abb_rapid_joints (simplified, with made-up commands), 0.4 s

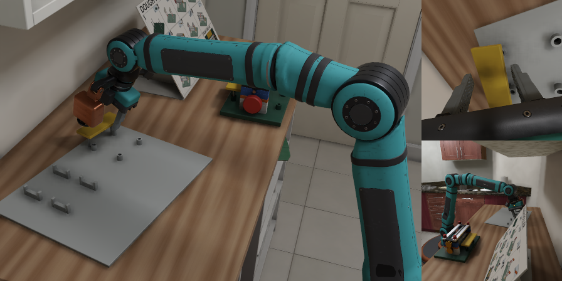R joints 0 13 87 -2 58 -86, 873 -11 70, 37 -3 -93, -93 7 -37, 58. Camera 91 934 807, 38 -74 -55, -87 -49 6
MoveAbsJ [0.4,13.0,86.7,-1.6,58.3,-85.8], v10, fine, tool0;
g_MoveTo 57.8;

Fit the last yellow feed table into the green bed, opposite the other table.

MoveAbsJ [0.4,13.9,87.3,-1.6,56.8,-85.7], v50, fine, tool0;
